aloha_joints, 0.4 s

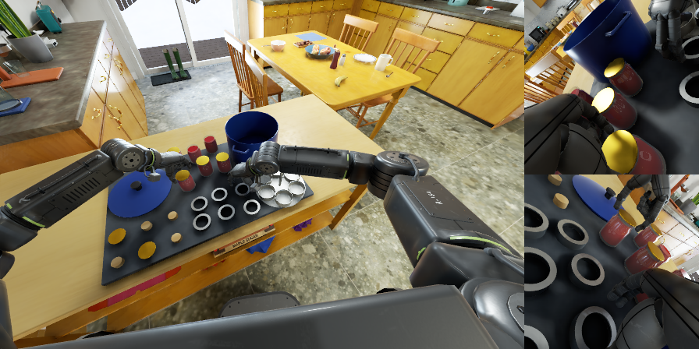R joints 67 28 -88 97 60 -48 14, 501 19 51, 0 0 -100, 52 85 0, 66, tips 13 0 105, 20 78 106, 5 79 105, -8 33 56, -18 33 50. L joints 55 57 -64 99 72 -50 -2, 550 221 89, 1 -1 -100, -77 64 -2, 34, tips 13 -7 105, 13 -70 105, 5 -37 61, -8 -34 54, -18 -33 49. Torso joints 719. Base. Camera 129 -8 582, 61 -8 -79, -12 -99 0
[0.964, 0.995, -1.122, 1.736, 1.263, -0.881, -0.030, 0.42, 0.013, -0.007, 0.105, 0.013, -0.070, 0.105, 0.005, -0.037, 0.061, -0.008, -0.034, 0.054, -0.018, -0.033, 0.049, 1.172, 0.496, -1.532, 1.695, 1.047, -0.835, 0.253, 0.82, 0.013, 0.000, 0.105, 0.020, 0.078, 0.106, 0.005, 0.079, 0.105, -0.008, 0.033, 0.056, -0.018, 0.033, 0.050, 0.719, 0.000, 0.000, 0.000]

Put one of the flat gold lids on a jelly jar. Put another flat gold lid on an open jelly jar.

[0.927, 1.167, -1.093, 1.927, 1.333, -0.878, -0.041, 0.45, 0.013, -0.006, 0.105, 0.013, -0.073, 0.105, 0.005, -0.037, 0.061, -0.008, -0.034, 0.055, -0.018, -0.033, 0.050, 1.172, 0.496, -1.532, 1.697, 1.045, -0.836, 0.255, 0.82, 0.013, 0.000, 0.105, 0.020, 0.078, 0.106, 0.005, 0.080, 0.105, -0.008, 0.033, 0.056, -0.018, 0.033, 0.050, 0.719, 0.000, 0.000, 0.000]
